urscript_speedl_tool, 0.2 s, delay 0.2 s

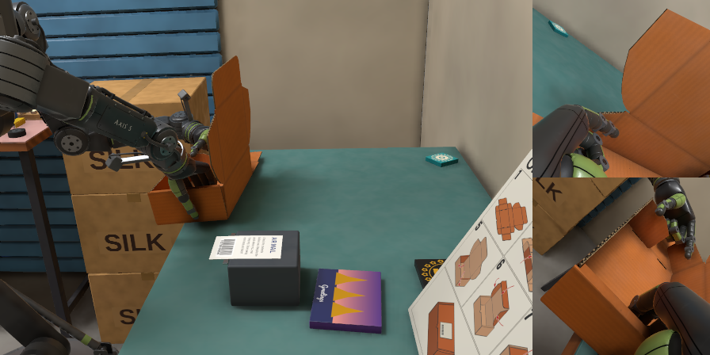R -173 490 1037, 25 97 -3, 9 1 100, 18, tips 15 33 122, 20 67 124, 4 65 124, -13 66 122, -28 69 110. L -141 447 1269, 4 19 -98, -100 0 -4, 69, tips 19 13 122, 15 -100 125, 7 -44 75, -10 -40 65, -21 -39 59. Base. Camera 1297, -2 38 93, 100 5 0

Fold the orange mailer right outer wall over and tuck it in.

speedl(in_tool([0.001, 0.000, 0.003, -0.02, 0.04, 0.00]), a=5) # right
rq_move(247) # right
set_thumb([-0.005, -0.041, 0.016]) # right
set_index([0.005, 0.030, 0.005]) # right
set_middle([-0.003, 0.026, 0.013]) # right
set_ring([0.000, 0.000, 0.000]) # right
set_little([0.000, 0.000, 0.000]) # right
speedl(in_tool([-0.001, -0.001, -0.001, 0.00, 0.00, 0.00]), a=5) # left
rq_move(68) # left
set_thumb([-0.012, -0.021, 0.005]) # left
set_index([0.000, 0.011, 0.003]) # left
set_middle([0.000, 0.000, 0.000]) # left
set_ring([0.000, 0.000, 0.000]) # left
set_little([0.000, 0.000, 0.000]) # left
set_base([0.000, 0.000, 0.00])
